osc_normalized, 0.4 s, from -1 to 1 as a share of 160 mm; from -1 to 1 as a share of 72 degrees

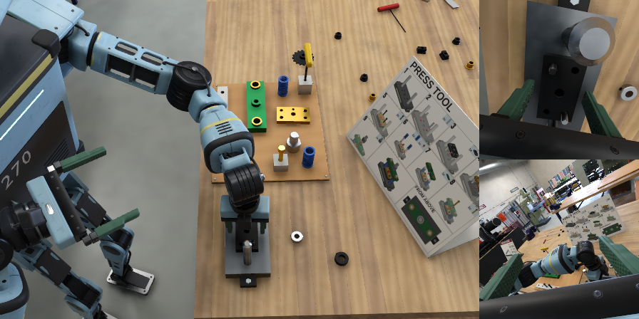R 410 -86 454, 55 83 -9, 77 -55 -33, 110. L 560 105 49, 2 0 -100, 94 33 1, 70. Base. Camera 771 -382 1102, -24 52 -82, 93 38 -3

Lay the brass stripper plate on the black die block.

[0.000, 0.000, 0.000, 0.000, 0.000, 0.000, -1.00, -0.113, 0.336, 0.286, 0.003, 0.000, -0.203, -0.27, 0.000, 0.000, 0.000]
